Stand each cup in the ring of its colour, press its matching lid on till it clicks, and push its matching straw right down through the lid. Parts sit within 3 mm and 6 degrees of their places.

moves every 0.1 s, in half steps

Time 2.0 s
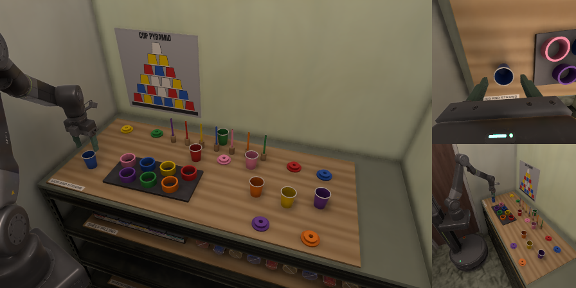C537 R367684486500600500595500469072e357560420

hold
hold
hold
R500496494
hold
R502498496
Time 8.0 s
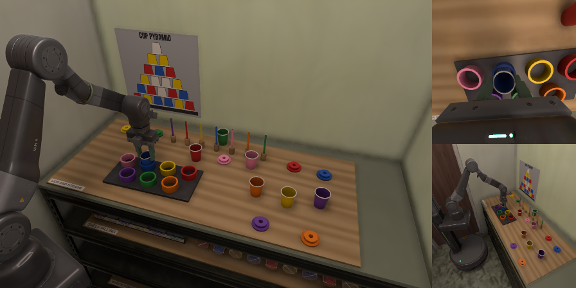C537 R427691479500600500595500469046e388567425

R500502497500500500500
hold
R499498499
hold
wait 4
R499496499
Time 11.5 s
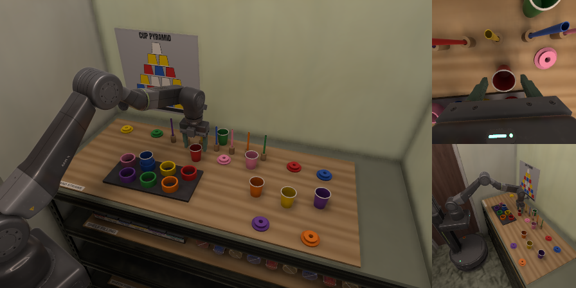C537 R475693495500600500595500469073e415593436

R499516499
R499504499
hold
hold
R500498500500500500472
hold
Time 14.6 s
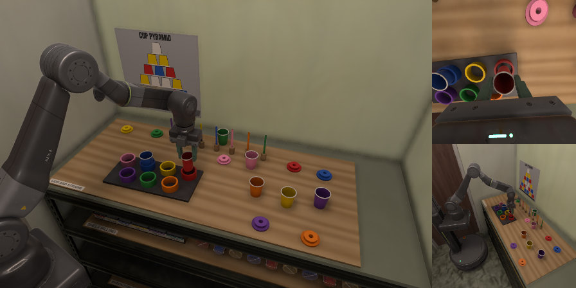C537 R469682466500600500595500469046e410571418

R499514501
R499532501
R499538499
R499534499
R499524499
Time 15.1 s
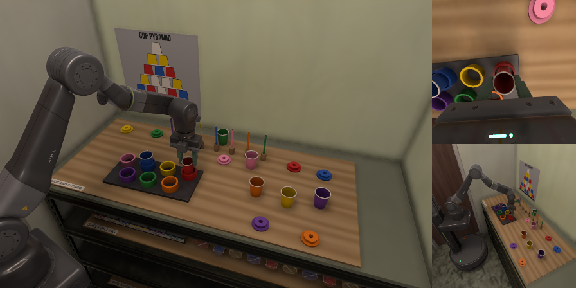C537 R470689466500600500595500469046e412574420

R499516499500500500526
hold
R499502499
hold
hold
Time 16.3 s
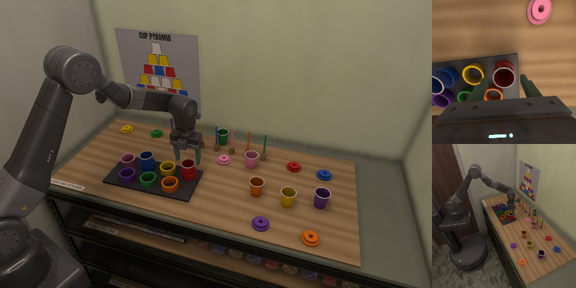C537 R470685466500600500595500469072e410572419

R499480499
hold
hold
hold
B501498500
B505491500
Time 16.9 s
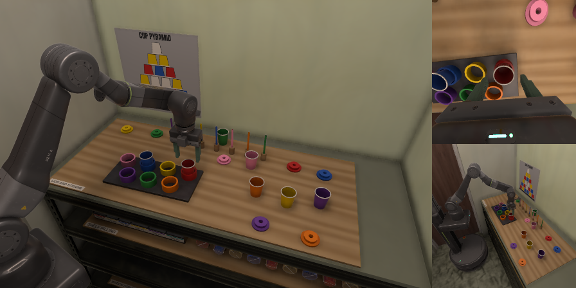C537 R470682466500600500595500469072e410571418

B512481500
B518470500
R504500499500500500500 B523462500
B526455500
B529450500
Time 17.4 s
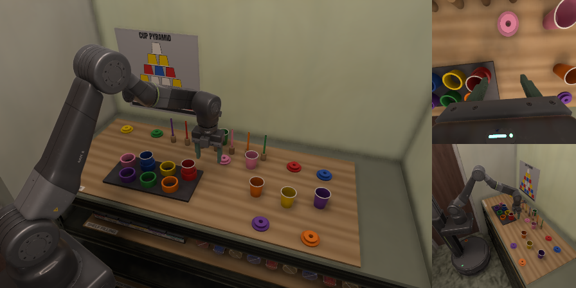C537 R493682465500600500595500469072e430571416

B532447500
B533445500
B533445500
B531447500
B529452500
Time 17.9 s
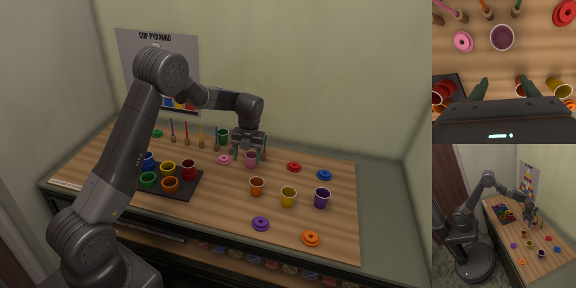C537 R528682462500600500595500469072e464571414

B525458500
B521465500
B516473500
B510483500
B504493500
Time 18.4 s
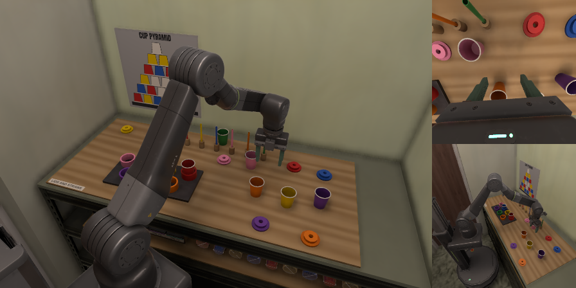C537 R545682460500600500595500469072e485571412

hold
hold
hold
hold
hold
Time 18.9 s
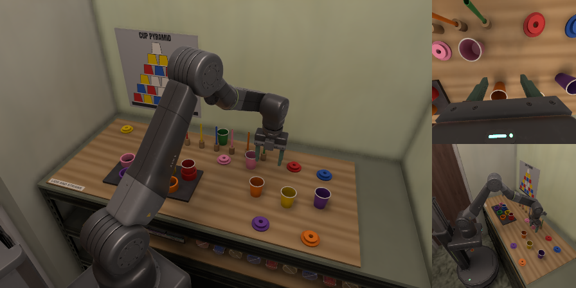C537 R545682461500600500595500469072e485571412

hold
R488500517
R476504536
R467508555
R462508565
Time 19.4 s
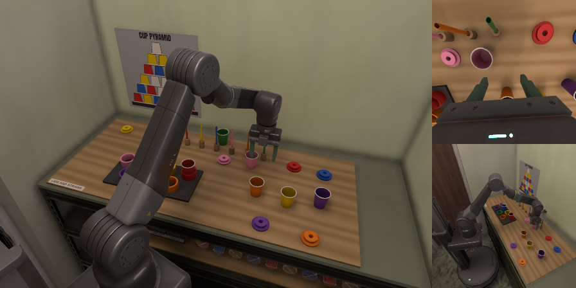C537 R540683470500600500595500469072e483573416

R461508566
R462508559
R471506543
R482502528
R490500512
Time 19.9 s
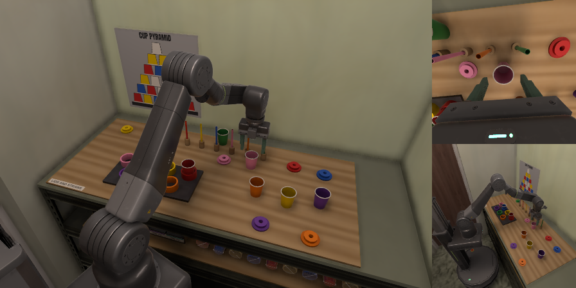C537 R532685483500600500595500469072e479578424

hold
hold
hold
hold
R501522499
R500542497
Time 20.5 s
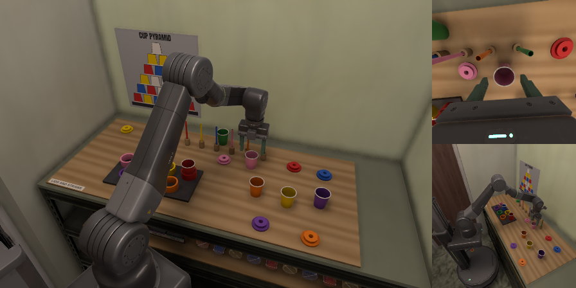C537 R532688483500600500595500469072e479579425

R500544497
R499532499
R499518499
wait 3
R499498499500500500472
hold
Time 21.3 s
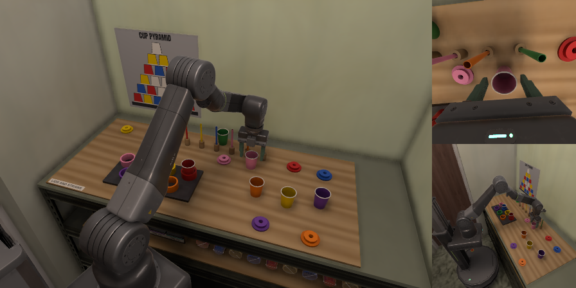C537 R532694483500600500595500469072e481582427

hold
hold
hold
hold
R496486498
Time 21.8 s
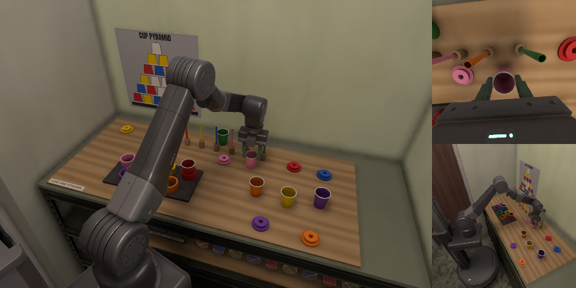C537 R532694483500600500595500469048e481582427

R490464498
R469448499
R436446499
R411456501
R398470502
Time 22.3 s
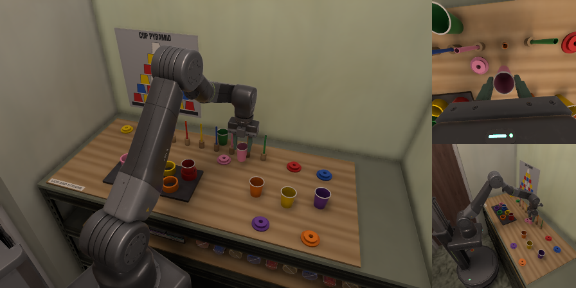C537 R519683483500600500595500469046e472573422

R394482503
R394486503
R394486500
R394486500
R394486500
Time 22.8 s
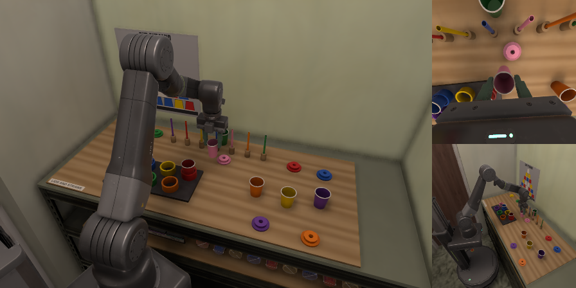C537 R493679484500600500595500469046e456564418

R392486501
R392486501
R395486501
R395486501
R394486500
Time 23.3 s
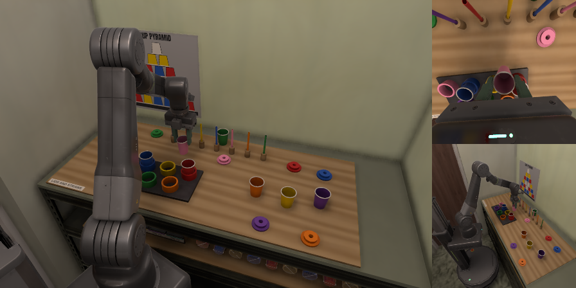C537 R464676485500600500595499469046e441560414

R394486500
R394486500
R394488500
R394490500
R395494501
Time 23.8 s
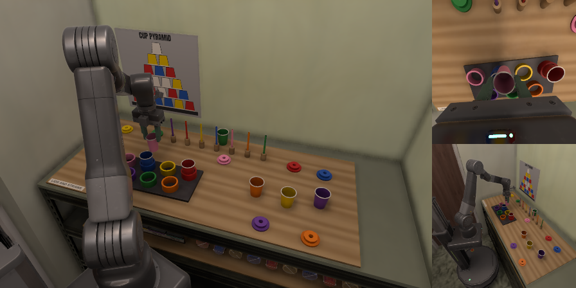C537 R431673485501600500595499469046e428558411

R395500501
R402512500
R414528498
R439536499
R467536500
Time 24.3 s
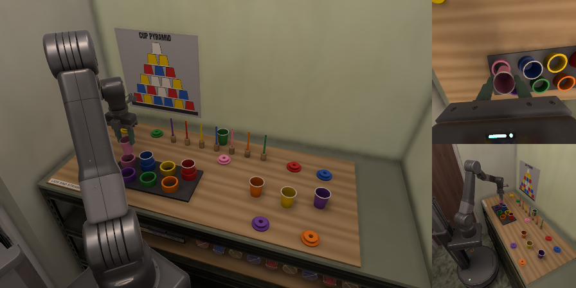C537 R406678486501600500595499469046e416562414

R489526500
R497510497501500501500
hold
hold
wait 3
R503500497
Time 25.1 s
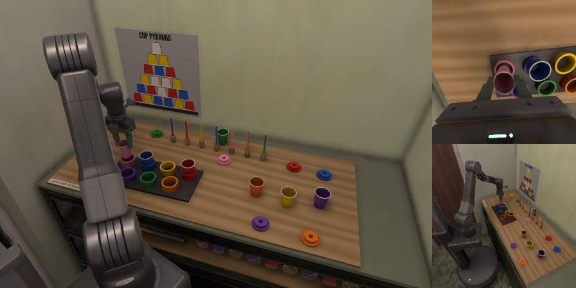C537 R405681486500600500595500469046e415563415

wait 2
R501498499
hold
R501500499
R500514497
R500530497
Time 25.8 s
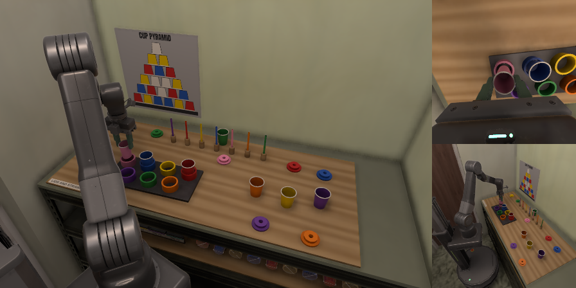C537 R405683486500600500595500469046e415564416

R501538499
R501534499
R501524499
R500516497500500500527
hold
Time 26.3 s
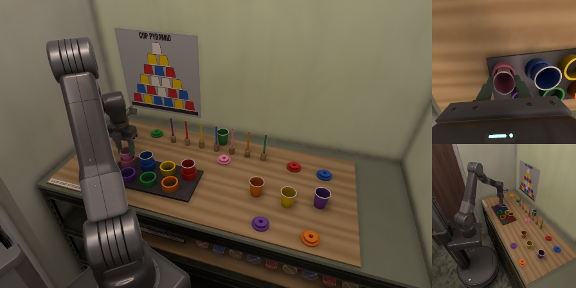C537 R405691486500600500595500469046e413567420

hold
hold
hold
hold
R501472499
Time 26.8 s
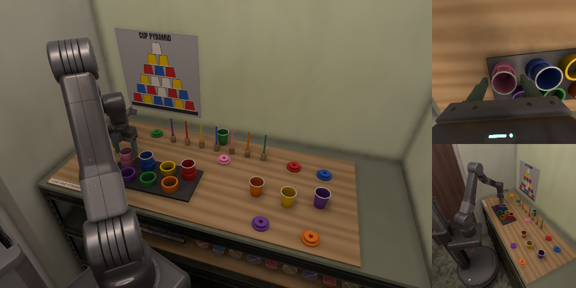C537 R405691486500600500595500469073e413568420

R506446497
R523438490
R545450483
R573470476
R596490471
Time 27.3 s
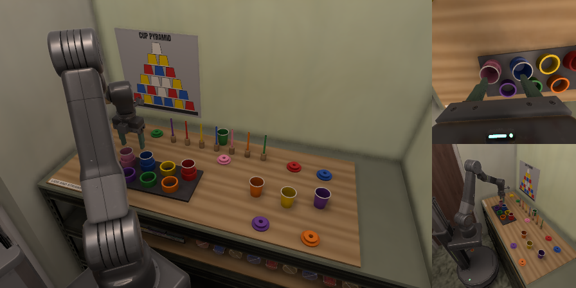C537 R417679482500600500595500469073e420560412

R606500467
R606504465
R606502465
R606502465
R606502465
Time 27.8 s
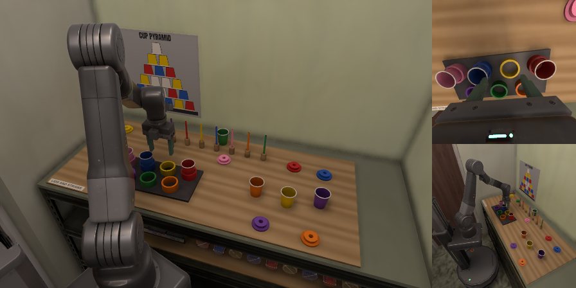C537 R447680473499600500595501469073e433556409

R605504466
R606504467
R608502466
R606502465
R605502466
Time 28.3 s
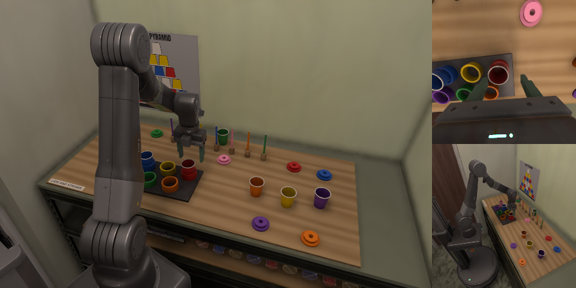C537 R473681465499600500595501469073e447555407

R605502466
R605502466
R605502466
R605502466
R605502466
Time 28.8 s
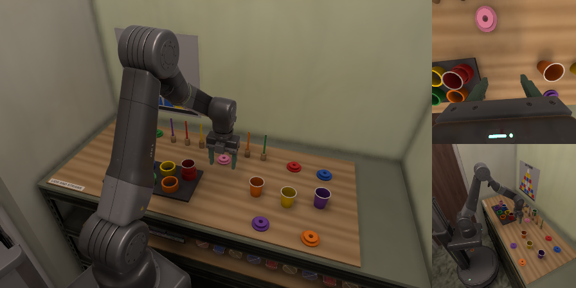C537 R505682455499600500595501469073e462557405

R605502466
R605502466
R605502466
R605504466
R603504467
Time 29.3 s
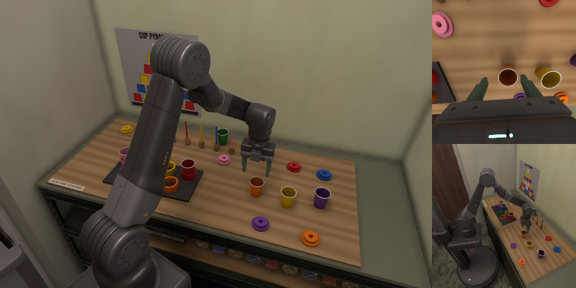C537 R532683447499600500595501469073e478562404

R603502467
R603502467
R603502467
R603502467
R605502466
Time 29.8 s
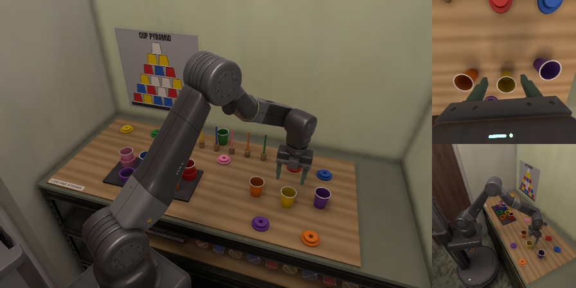C537 R564684437499600500595501469073e495571403

R603502467
R599502469
R589502472
R566502477
R543500485
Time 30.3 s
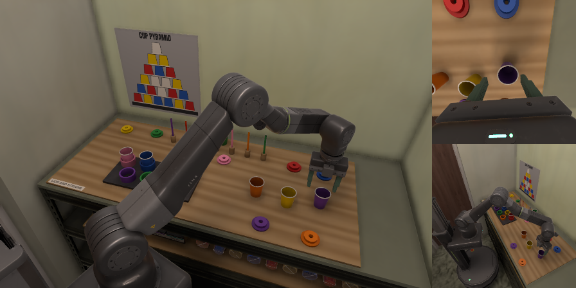C537 R586685431499600500595501469073e510583400

R519498494
R504498499
hold
hold
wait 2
R493498501
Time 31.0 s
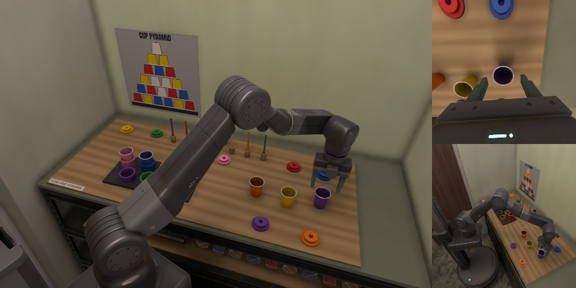C537 R589685430500600500595500469073e512585400

hold
hold
hold
R497520500
R497540500
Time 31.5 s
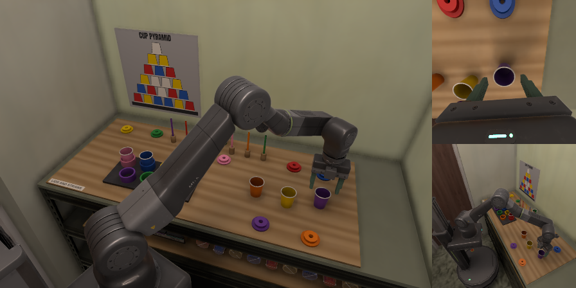C537 R589689430500600500595500469073e512585400

R497542500
R499530499
R497516497
hold
hold
hold
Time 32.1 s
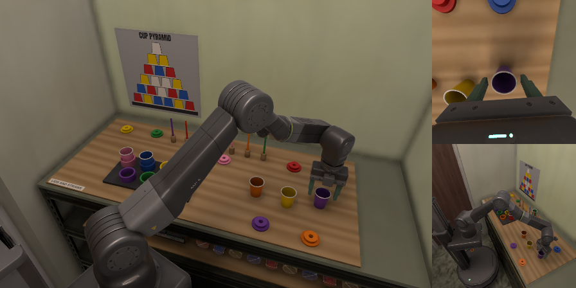C537 R589694430500600500595500469073e514589402

R497498500501500499472
hold
R497496500500500500500
hold
hold
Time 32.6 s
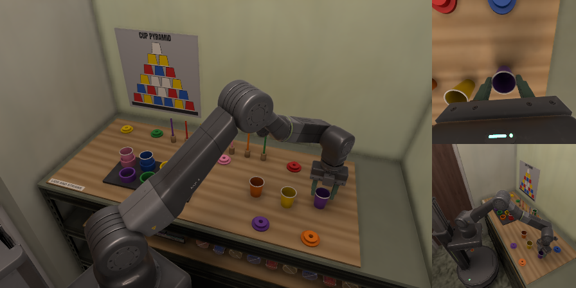C537 R589694430500600500595500469053e514588401

hold
R497486500
R493462501
R481438503
R462424506
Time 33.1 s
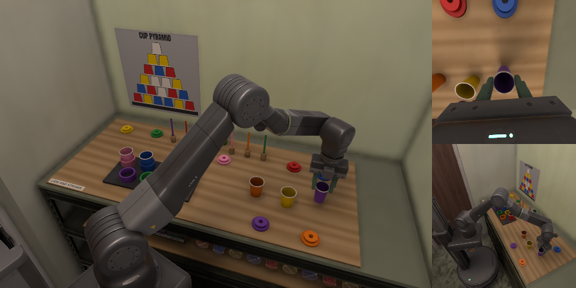C537 R587687430500600500595500469046e511584400

R440428509
R420440514
R406458516
R397472518
R393484520
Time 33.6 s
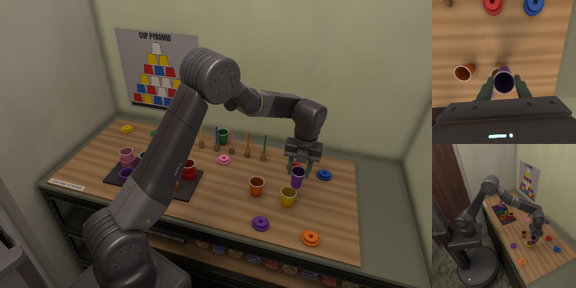C537 R563673435500600500595500469046e494567398

R393490520
R393496520
R393498520
R393498520
R393498517
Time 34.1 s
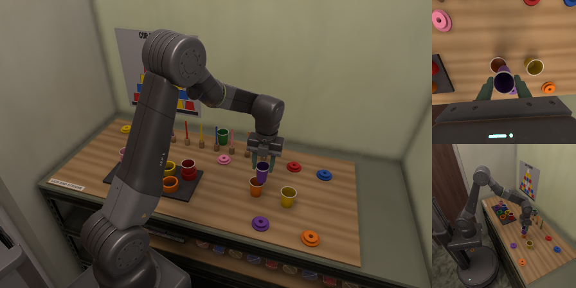C537 R533672440500600500595500469046e476557396

R393500517
R395500518
R393498520
R393498520
R393498517
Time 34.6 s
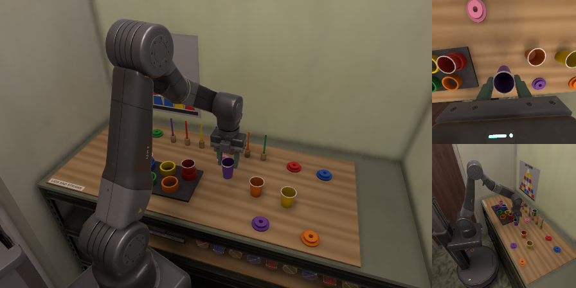C537 R504672446501600500595500469046e460551394

R393498517
R395500518
R395500518
R395498518
R395498518
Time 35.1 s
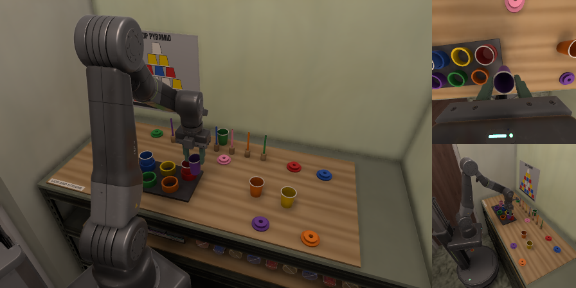C537 R475672451501600500595499469046e447548392

R395500518
R395498518
R395498518
R395500518
R395500518
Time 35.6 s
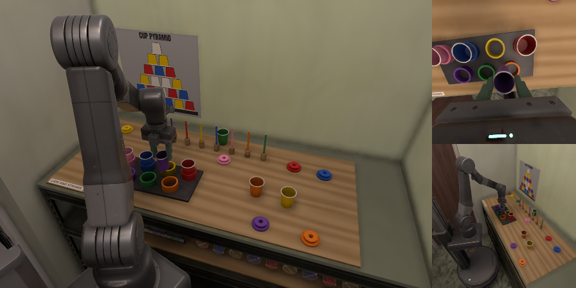C537 R448672456501600500595499469046e436548392

R395500518
R396504520
R396510520
R402518520
R410526518
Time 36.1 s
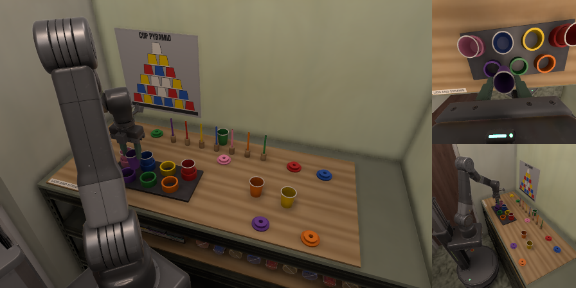C537 R420675461501600500595499469046e424551396

R433532513
R463534507
R486526502
hold
hold
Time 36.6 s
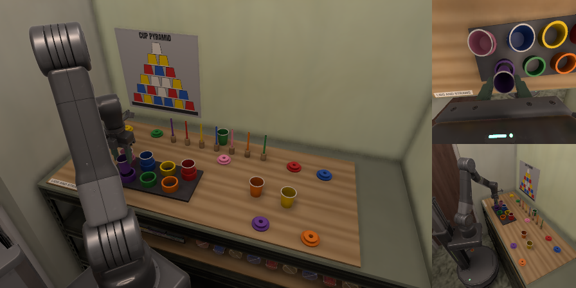C537 R409682463500600500595500469046e418554401

hold
hold
hold
R504500499
R506500497
hold
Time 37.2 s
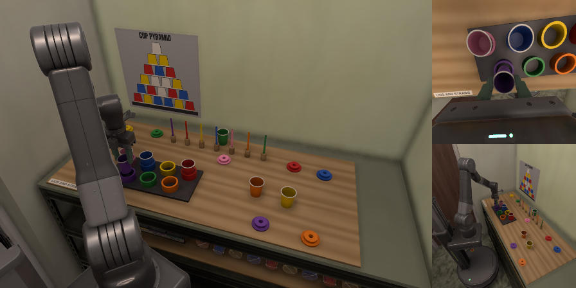C537 R410682463500600500595500469046e418554401

hold
R500514500
R500530500
R501538499
R501534499
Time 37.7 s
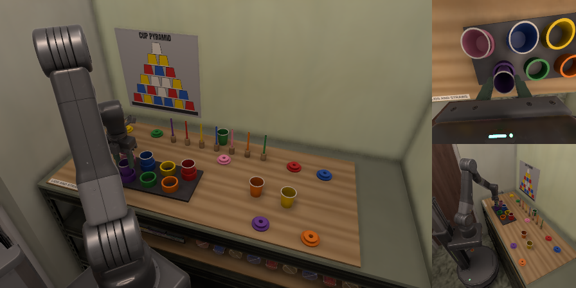C537 R410687463500600500595500469046e417557405

R501524499
R501516499500500500526
R501508499
hold
hold
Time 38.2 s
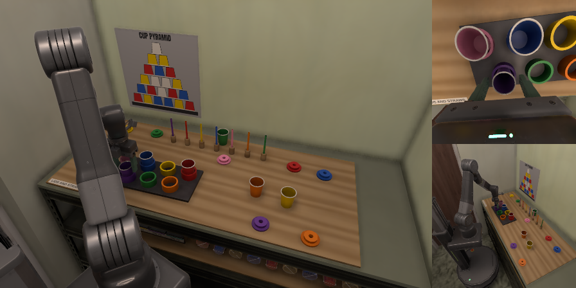C537 R410692463500600500595500469072e415559408

hold
hold
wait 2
R500472497
R503444500
R521436511
